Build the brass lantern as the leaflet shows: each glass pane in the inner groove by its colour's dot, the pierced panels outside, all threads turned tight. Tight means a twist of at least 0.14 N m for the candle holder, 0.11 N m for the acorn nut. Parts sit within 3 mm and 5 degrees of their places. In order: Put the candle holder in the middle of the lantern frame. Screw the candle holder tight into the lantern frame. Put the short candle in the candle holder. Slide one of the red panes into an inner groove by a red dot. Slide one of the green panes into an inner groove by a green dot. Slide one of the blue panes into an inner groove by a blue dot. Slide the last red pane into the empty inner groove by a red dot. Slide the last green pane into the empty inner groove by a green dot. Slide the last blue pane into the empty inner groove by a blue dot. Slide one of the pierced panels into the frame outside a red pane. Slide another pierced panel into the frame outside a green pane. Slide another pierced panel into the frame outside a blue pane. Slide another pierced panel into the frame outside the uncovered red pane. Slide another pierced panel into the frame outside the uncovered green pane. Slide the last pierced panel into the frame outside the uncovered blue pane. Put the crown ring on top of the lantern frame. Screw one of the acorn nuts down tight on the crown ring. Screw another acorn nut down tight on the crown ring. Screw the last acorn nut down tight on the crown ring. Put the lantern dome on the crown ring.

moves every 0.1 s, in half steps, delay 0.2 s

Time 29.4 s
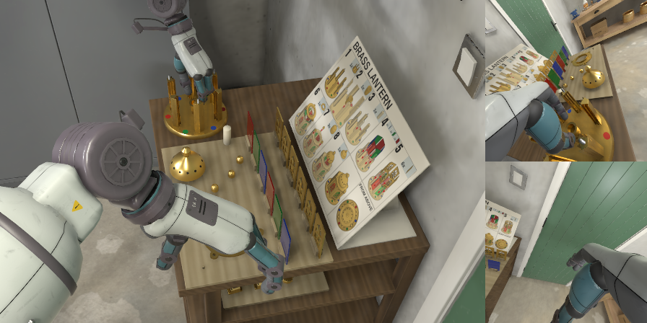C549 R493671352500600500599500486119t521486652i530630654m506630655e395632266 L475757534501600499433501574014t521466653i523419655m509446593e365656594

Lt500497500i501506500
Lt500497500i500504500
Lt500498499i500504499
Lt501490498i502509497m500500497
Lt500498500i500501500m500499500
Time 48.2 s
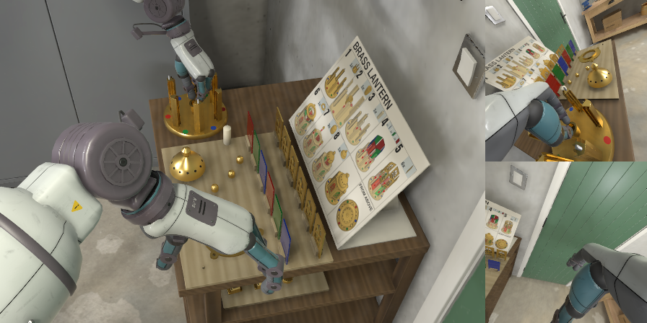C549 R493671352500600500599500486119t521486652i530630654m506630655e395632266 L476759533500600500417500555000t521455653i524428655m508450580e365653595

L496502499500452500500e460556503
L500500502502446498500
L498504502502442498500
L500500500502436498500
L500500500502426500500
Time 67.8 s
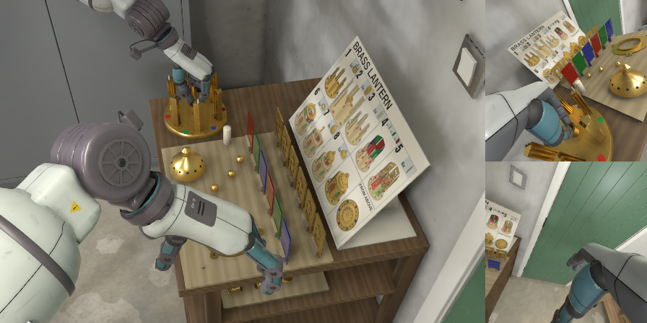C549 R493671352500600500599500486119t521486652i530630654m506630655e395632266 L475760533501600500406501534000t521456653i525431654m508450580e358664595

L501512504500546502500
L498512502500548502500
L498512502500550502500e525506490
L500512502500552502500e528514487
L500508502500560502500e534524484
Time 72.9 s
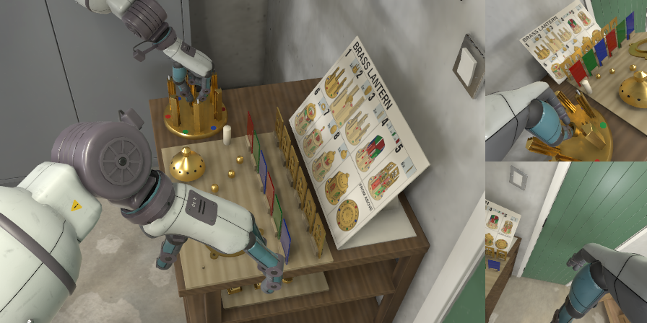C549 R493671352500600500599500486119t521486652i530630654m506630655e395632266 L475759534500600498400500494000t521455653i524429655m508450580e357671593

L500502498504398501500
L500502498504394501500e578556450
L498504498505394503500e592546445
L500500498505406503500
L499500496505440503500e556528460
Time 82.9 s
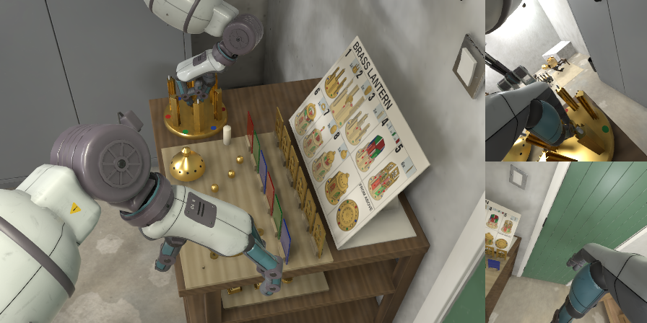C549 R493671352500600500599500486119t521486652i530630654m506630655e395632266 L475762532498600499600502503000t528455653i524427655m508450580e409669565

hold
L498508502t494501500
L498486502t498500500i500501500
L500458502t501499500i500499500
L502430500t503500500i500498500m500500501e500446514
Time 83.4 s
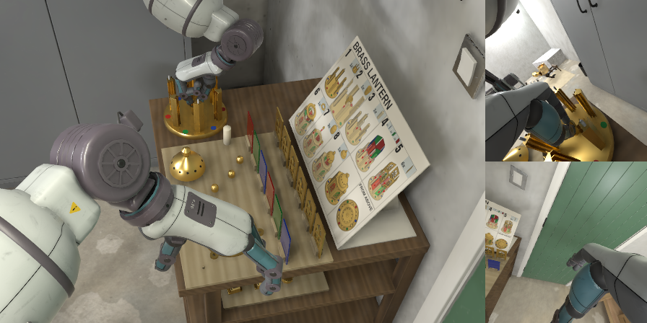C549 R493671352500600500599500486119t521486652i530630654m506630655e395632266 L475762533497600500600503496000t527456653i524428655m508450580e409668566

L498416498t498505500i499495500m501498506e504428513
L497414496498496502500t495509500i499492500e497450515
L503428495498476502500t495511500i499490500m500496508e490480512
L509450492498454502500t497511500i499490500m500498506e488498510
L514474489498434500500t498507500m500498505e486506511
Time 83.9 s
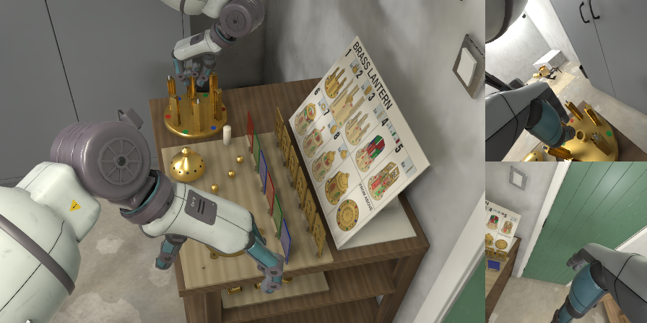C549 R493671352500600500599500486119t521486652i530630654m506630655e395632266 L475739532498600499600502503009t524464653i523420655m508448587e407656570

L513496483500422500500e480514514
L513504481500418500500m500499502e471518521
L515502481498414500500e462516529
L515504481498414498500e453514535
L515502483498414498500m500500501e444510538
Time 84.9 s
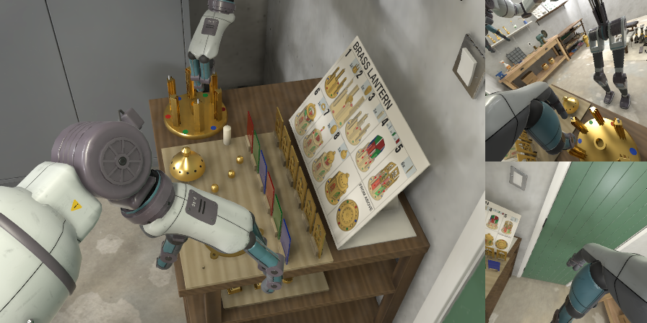C549 R493671352500600500599500486119t521486652i530630654m506630655e395632266 L483735523499600499511502599021t522471653i523413655m509446593e386659585

L513506481498418498500e452482527
L513500483500428498500
L510500486499440496500
L508504486499444496500
L508504486500446498500
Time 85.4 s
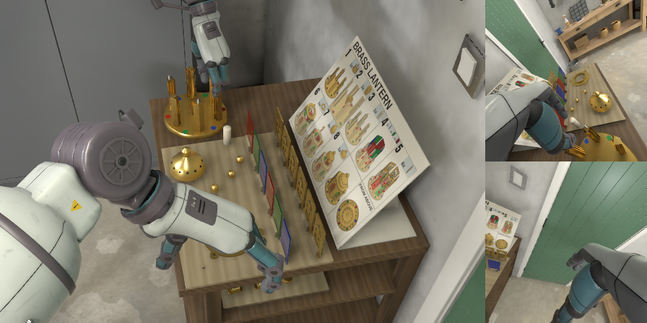C549 R493671352500600500599500486119t521486652i530630654m506630655e395632266 L487735518501600499437501578021t522471653i523413655m509446593e376653590

L510500486500448498500e494504503
L510502486500448498500e490536500
L509504484500446500500e491564495
L513500483502438500500e498580486
L513504483502432500500e513572480
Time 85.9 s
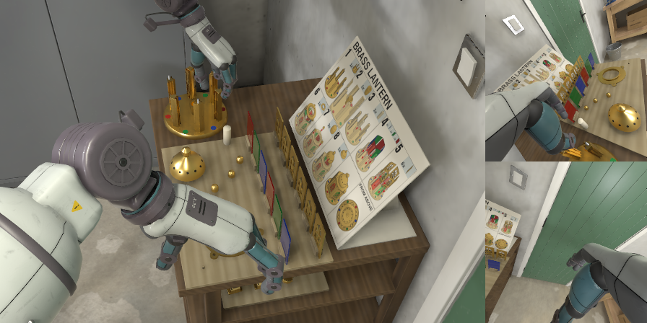C549 R493671352500600500599500486119t521486652i530630654m506630655e395632266 L489735515501600498410501543021t522471653i523413655m509446593e374657591

L515500483502424498500e532550474
L517504481504418497500e553542464
L517512479504416499500e569546451
L517516479502418500500e573546442
L513530481502430502500e567544442
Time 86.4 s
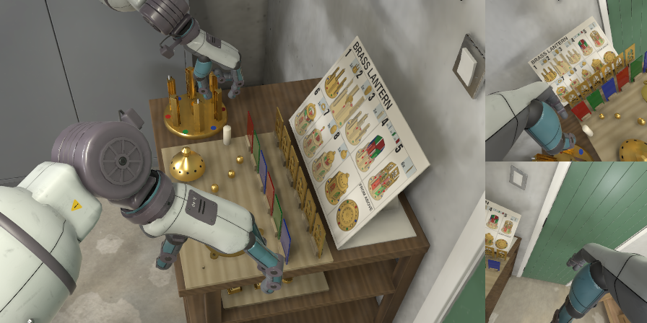C549 R493671352500600500599500486119t521486652i530630654m506630655e395632266 L493736510501600498405500468021t522471653i523413655m509446593e384672583

L512534486504444501500e557540445
L508530490504460501500e541530456
L505522493504474499500e527520471
L501510496502486500500
hold
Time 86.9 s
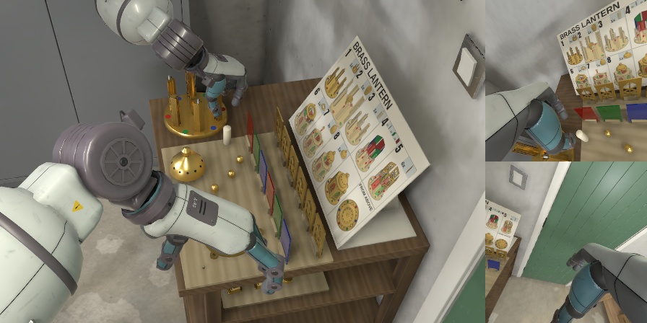C549 R494671352500600500599500486119t521486652i530630654m506630655e395632266 L496743507501600498431500428021t522471653i523413655m509446593e396681571

hold
hold
hold
hold
L500516502
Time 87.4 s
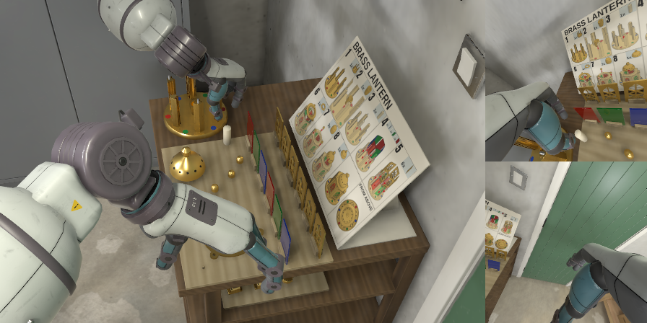C549 R493671352500600500599500486119t521486652i530630654m506630655e395632266 L496744506501600499432500427021t522471653i523413655m509446593e397681570

L500534502
L500548502
L500550502502500500500
L500550502e499516492
L500546502
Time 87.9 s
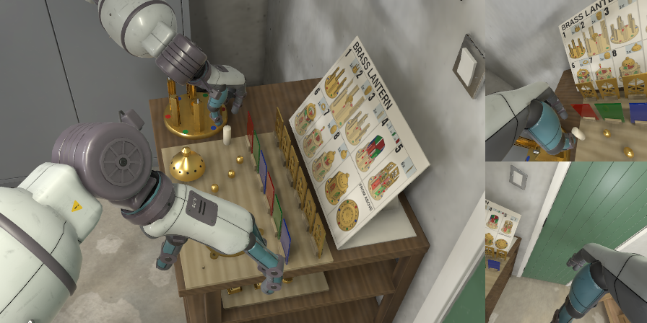C549 R493671352500600500599500486119t521486652i530630654m506630655e395632266 L496751507500600499432499427021t522471653i523413655m509446593e396686569

L500536502
L498526498
L500512500
L500504500
hold
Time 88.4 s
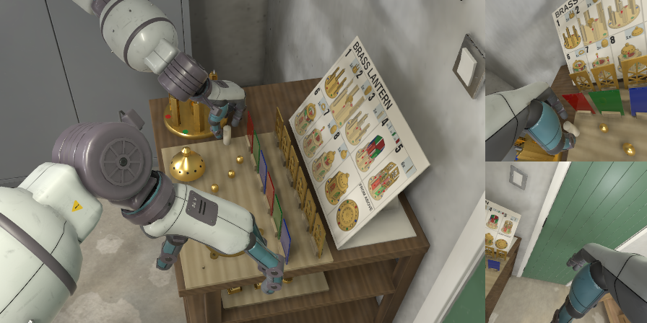C549 R493671352500600500599500486119t521486652i530630654m506630655e395632266 L496761507500600500432500427021t522471653i523413655m509446593e396689567

hold
Lt500498500i500503500
Lt500495500i501507500
hold
Lt500496500i501507500
Lt499496500i500506500
Li500506500
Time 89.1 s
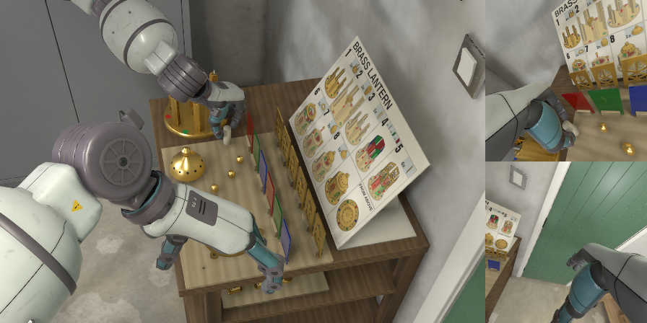C549 R493671352500600500599500486119t521486652i530630654m506630655e395632266 L496761507500600500432500427013t522466653i524419655m509446593e396689567

Lt500496500i501507500
Lt500496500i501507500
Lt501497499i501505498
Lt501490497i501510496m500500497
Lt502483495i503516494m500501496
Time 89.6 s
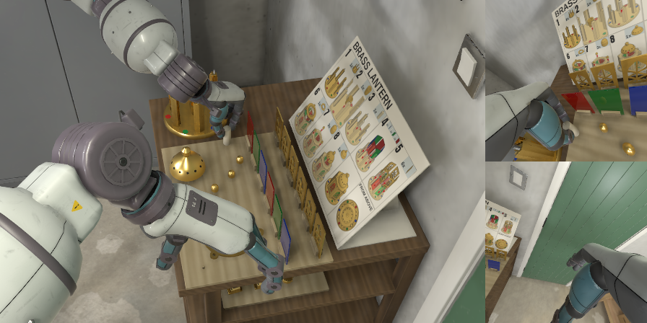C549 R493671352500600500599500486119t521486652i530630654m506630655e395632266 L496761507500600500432500427007t521463654i524427656m509446593e396689567

Lt502482495i503517494m500500496
Lt502482495m500500496
Lm500500496
Li503517494m500500496
Lm500500496
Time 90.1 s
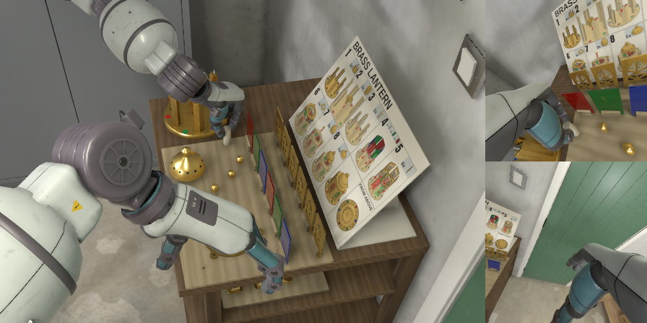C549 R493671352500600500599500486119t521486652i530630654m506630655e395632266 L496761507500600500432500427005t521462653i524427655m509446587e396689567

hold
L500498500m500500496
L500484500
L500466500
L500442502m500499498e506472511
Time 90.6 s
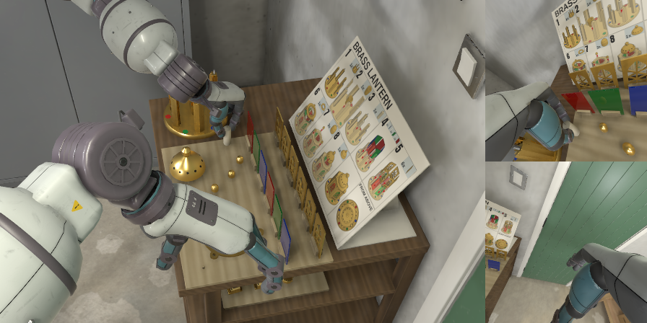C549 R493671352500600500599500486119t521486652i530630654m506630655e395632266 L496761507500600500432500427005t521462653i525427655m509446581e396689568

L498424502500498500500e507462515
L492410510500494500500e503460518
L485408517500492502500e498462521
L479416528500488502500e490464522
L470430540500484502500e484470523
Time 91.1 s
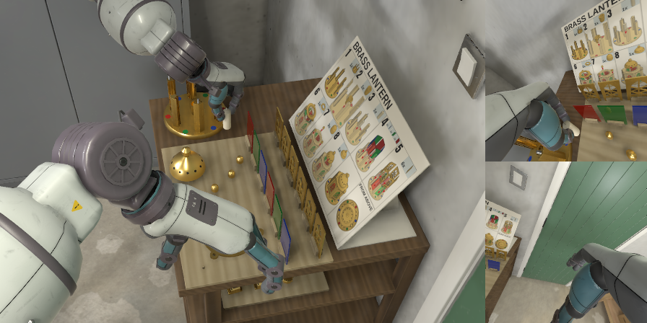C549 R493671352500600500599500486119t521486652i530630654m506630655e395632266 L495742508501600500434501425005t521461653i525427655m509445579e396680572

L464452547500478502500e476480527
L456476552500474502500e470490526
L454486561500472502500e462494527
L451494566500472502500e456496526
L453504559500474502500e461500523
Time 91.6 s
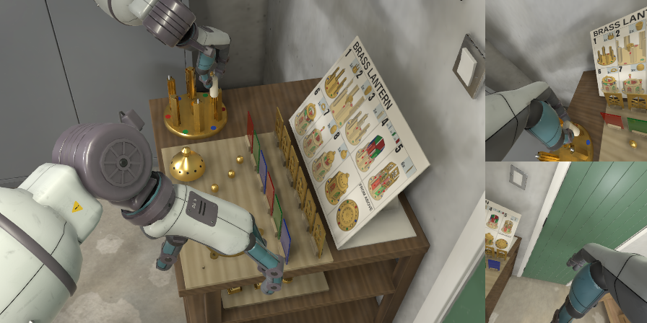C549 R493671352500600500599500486119t521486652i530630654m506630655e395632266 L484727522501600500452500412005t521461653i525427655m509445579e388674579

L464502547502478500500t504482495m500499500
L473502533502484502500
L485500521500490502500
L494500509
hold
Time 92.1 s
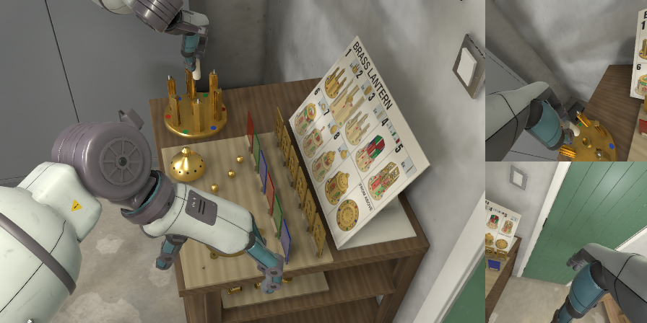C549 R493671352500600500599500486119t521486652i530630654m506630655e395632266 L475727533501600500467500406005t522461653i525427655m509444579e380675584

L500500500
hold
L500504500
L500516500500498502500
L498534502
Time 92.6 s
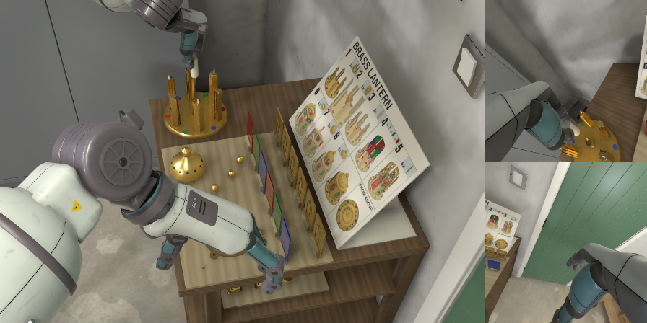C549 R493671352500600500599500486119t521486652i530630654m506630655e395632266 L475728534500600500468500405005t522461653i525427655m509444579e380675584

L498558502499500504500
L498574502e495522493
L500574500e497522492
L500562502e495522493
L498546500e495518495
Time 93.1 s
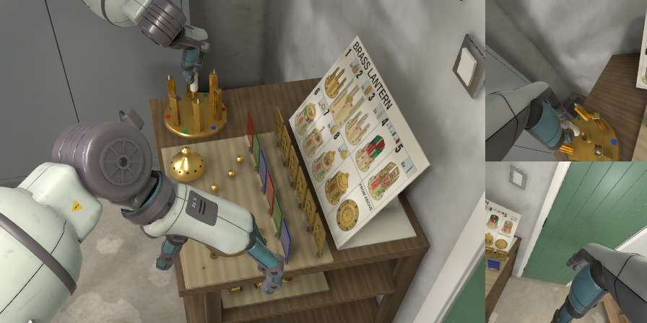C549 R493671352500600500599500486119t521486652i530630654m506630655e395632266 L474743534497600499469499405005t522461653i525427655m509444579e379680582

L500528500
L500512500
hold
hold
hold
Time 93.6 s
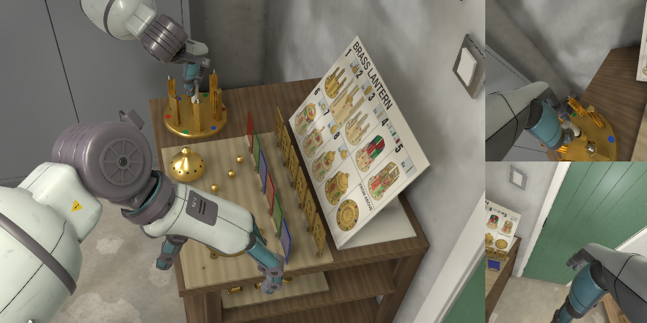C549 R493671352500600500599500486119t521486652i530630654m506630655e395632266 L474750535498600499469499405005t522461653i525427655m509444579e378683581

L500502498499500496500
L499506496501500494500
L500508498503500493500
L500508498503500493500
L500510500
L500510500
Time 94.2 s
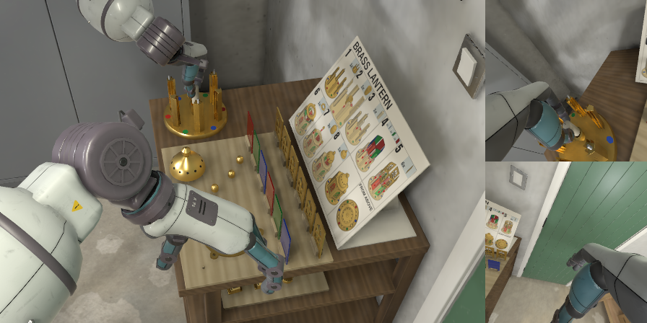C549 R493671352500600500599500486119t521486652i530630654m506630655e395632266 L474752534502600501469502405005t522461653i525427655m509444579e377684581

hold
L500506500
hold
hold
L502506500
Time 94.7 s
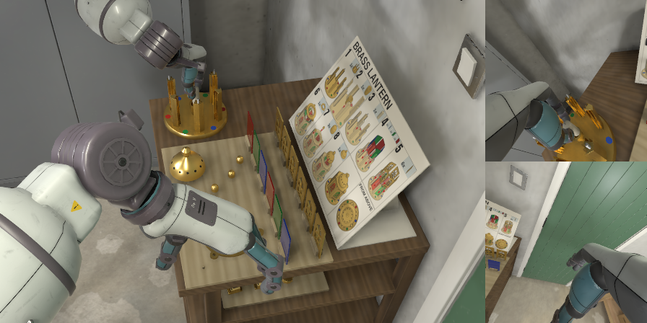C549 R493671352500600500599500486119t521486652i530630654m506630655e395632266 L474752534503600501469502405005t522461653i525427655m509444579e377685581

hold
L502504502
L500506502
L498506502
hold
L498506500
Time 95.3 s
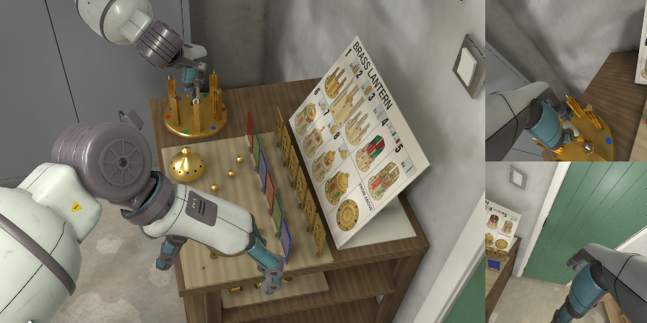C549 R493671352500600500599500486119t521486652i530630654m506630655e395632266 L475752534503600501469502405005t522461653i525427655m509444579e377685581

hold
Lt505483495
L498504498
L500504498
hold
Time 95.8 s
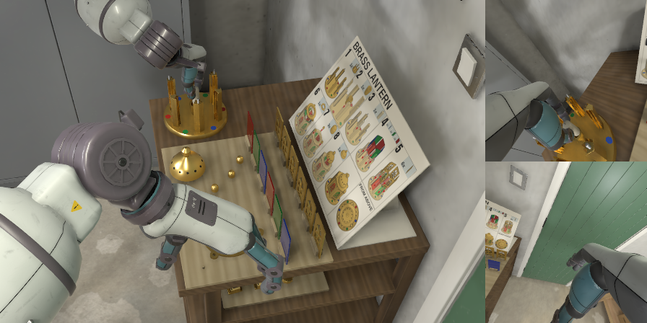C549 R493671352500600500599500486119t521486652i530630654m506630655e395632266 L474752534503600501469502405005t523461653i525427655m509444579e377685581

L502506500
L502506500
hold
L502506500
hold
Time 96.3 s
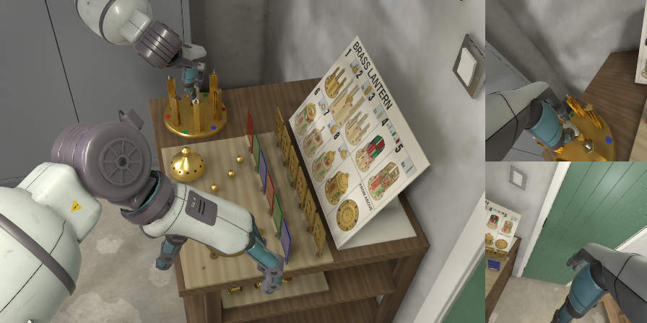C549 R493671352500600500599500486119t521486652i530630654m506630655e395632266 L474752534503600501469502405005t524461653i525427655m509444579e377685581

L502506502
L500506502
Lt502483495
L500506500
hold
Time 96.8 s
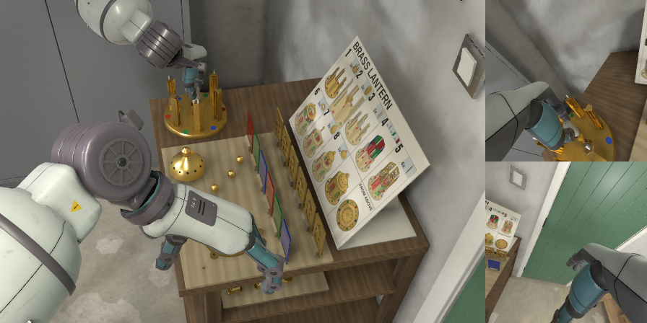C549 R493671352500600500599500486119t521486652i530630654m506630655e395632266 L475752534503600501469502405005t524461653i525427655m509444579e377685581

hold
hold
L504506501
hold
L500506502
hold
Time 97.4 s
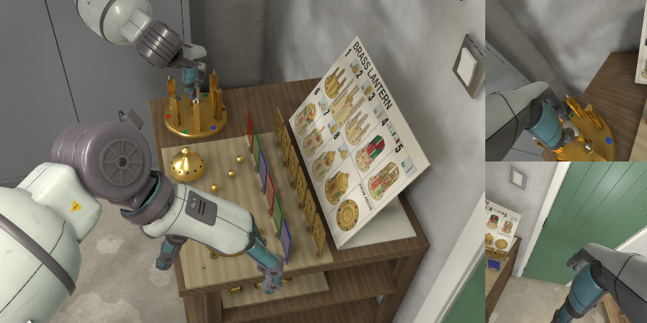C549 R493671352500600500599500486119t521486652i530630654m506630655e395632266 L475752534503600501469502405005t523461653i525427655m509444579e377685581

L499506504
hold
L498506502
hold
L498506502
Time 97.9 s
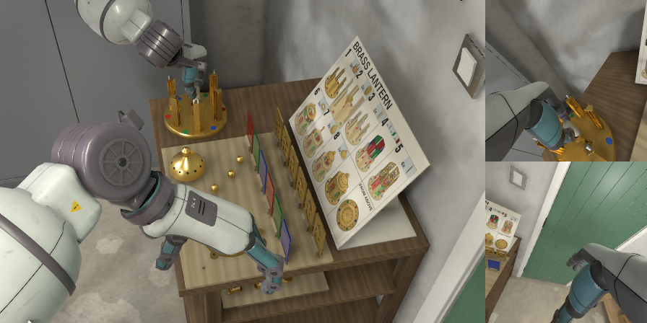C549 R493671352500600500599500486119t521486652i530630654m506630655e395632266 L475752534503600501469502405005t523461653i525427655m509444579e377685581

L496506503
L496506501
hold
hold
L500506498
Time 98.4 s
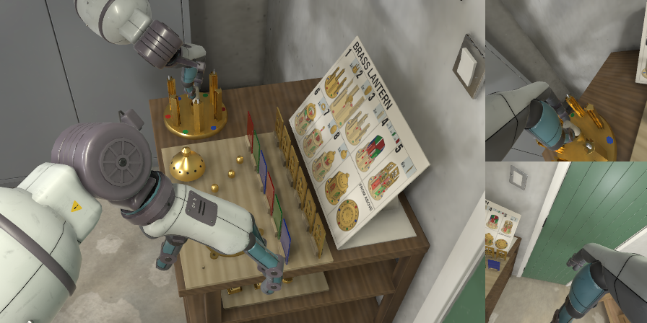C549 R493671352500600500599500486119t521486652i530630654m506630655e395632266 L474752534503600501469502405005t524461653i525427655m509444579e376685581

hold
hold
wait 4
L500504498
Lt501483495
L502506498
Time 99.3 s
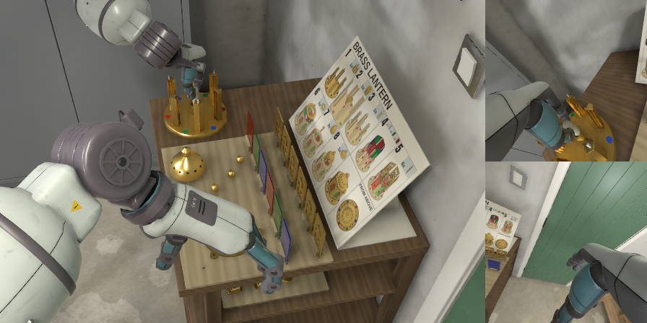C549 R493671352500600500599500486119t521486652i530630654m506630655e395632266 L474752534503600501469502405005t524461653i525427655m509444579e377685581

hold
L502506498
L502506498
L502506498
L502506498
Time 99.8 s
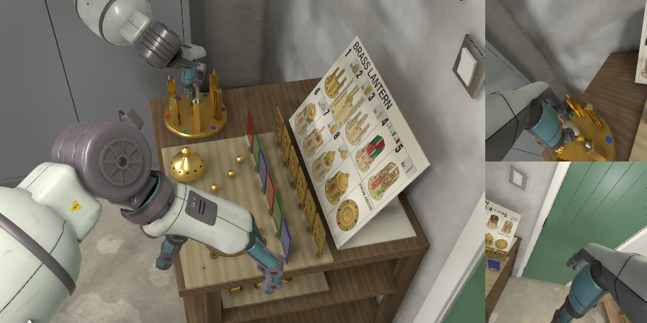C549 R493671352500600500599500486119t521486652i530630654m506630655e395632266 L474752534503600501469502405005t523461653i525427655m509444579e377685581

L502506500
L502506500
L502506500
L502506500
L502506502
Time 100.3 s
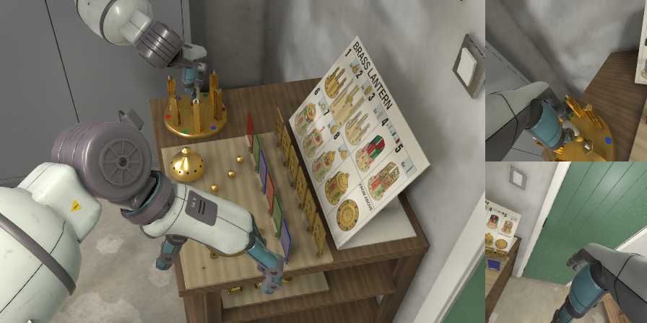C549 R493671352500600500599500486119t521486652i530630654m506630655e395632266 L475752534503600501469502405005t523461653i525427655m509444579e377685581

hold
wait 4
L502504502
hold
L500506502
hold
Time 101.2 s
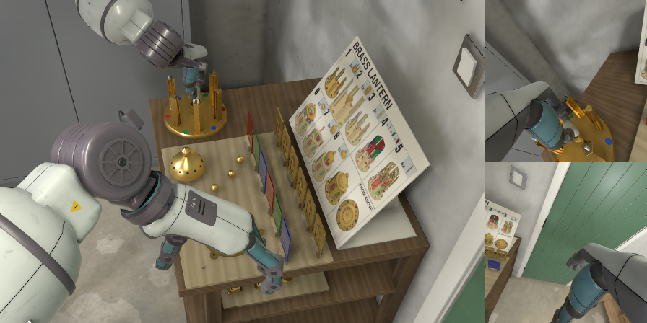C549 R493671352500600500599500486119t521486652i530630654m506630655e395632266 L475752534503600501469502405005t523461653i525427655m509444579e377685581

L499504504
Le501494504
L498506502
hold
L496504503
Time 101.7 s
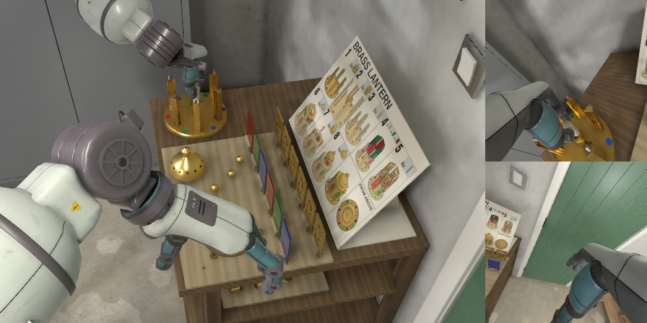C549 R493671352500600500599500486119t521486652i530630654m506630655e395632266 L475752534503600501469502405005t523461653i525427655m509444579e377684581

hold
hold
L496506503
L496506501
hold
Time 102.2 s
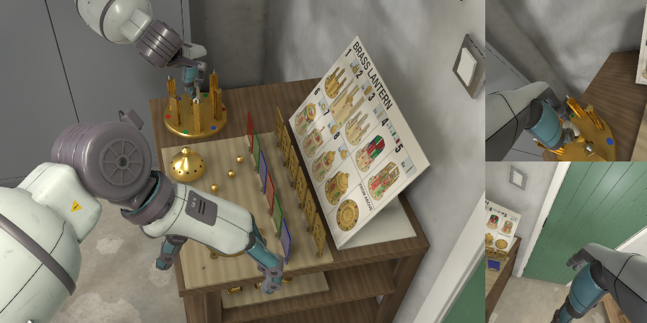C549 R493671352500600500599500486119t521486652i530630654m506630655e395632266 L474752535503600501469502405005t523461653i525427655m509444579e377684581

L498504500
hold
hold
hold
L498506500
hold
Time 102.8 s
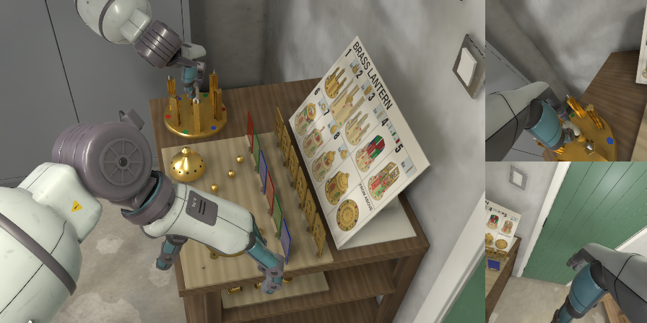C549 R493671352500600500599500486119t521486652i530630654m506630655e395632266 L474752534503600501469502405005t523461653i525427655m509444579e377684581

hold
L498506500
hold
L498504498
hold
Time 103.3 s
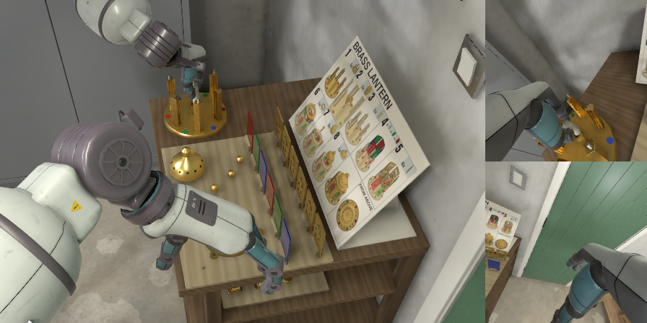C549 R493671352500600500599500486119t521486652i530630654m506630655e395632266 L474752534503600501469502405005t523461653i525427655m509444579e377685581

L498506498
hold
L499504496
hold
hold
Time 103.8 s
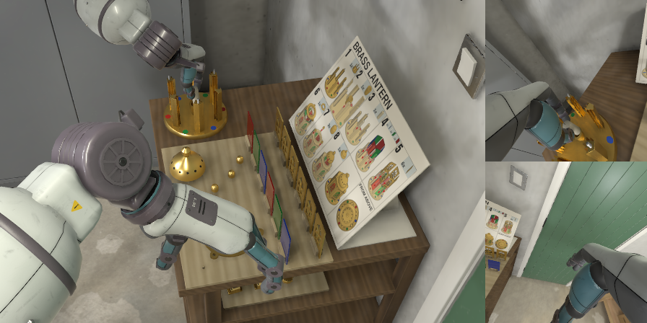C549 R493671352500600500599500486119t521486652i530630654m506630655e395632266 L474752534503600501469502405005t523461653i525427655m509444579e377685581

L501506496
hold
hold
L501506496
hold
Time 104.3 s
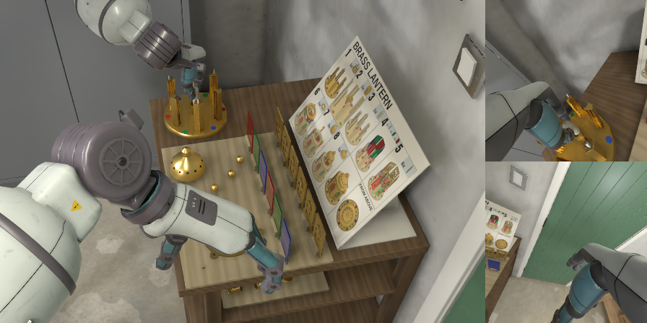C549 R493671352500600500599500486119t521486652i530630654m506630655e395632266 L474752534503600501469502405005t523461653i525427655m509444579e377685581

hold
L500506498
hold
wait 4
L502506498
hold
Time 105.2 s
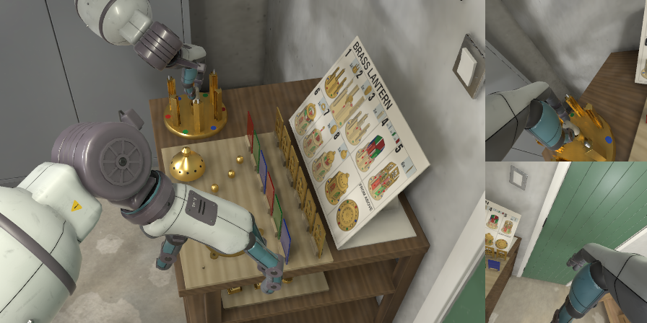C549 R493671352500600500599500486119t521486652i530630654m506630655e395632266 L474752534503600501469502405005t523461653i525427655m509444579e377685581

L504506497
hold
hold
L502506498
L502506500
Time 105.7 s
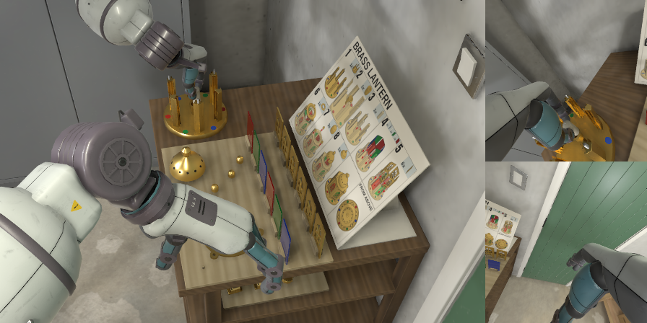C549 R493671352500600500599500486119t521486652i530630654m506630655e395632266 L475752534503600501469502405005t523461653i525427655m509444579e378685581

hold
L502506500
L502506500
L500506502
hold
